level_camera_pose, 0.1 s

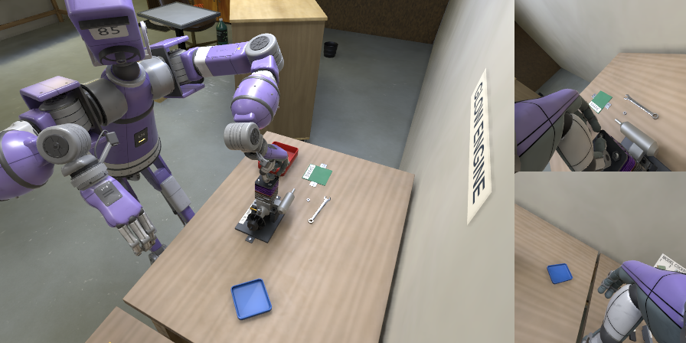R -259 534 396, 0 100 0, 78 0 -62, 69, tips 15 5 125, 21 89 125, 4 89 126, -12 89 122. L 47 639 668, -1 100 0, -74 0 -67, 4, tips 18 -33 106, 18 -61 108, 6 -44 74, -10 -40 66. Base. Camera 796, 0 68 74, 100 1 0
R435634349500600500578500438069t500500500i500500500m500500500r500500500 L512660417499600500426500433004t500500500i500500500m500500500r500500500 B500500500

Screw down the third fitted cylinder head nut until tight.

Rr500499500 L512660417499600500425500434000t500497500i501505500r500500499
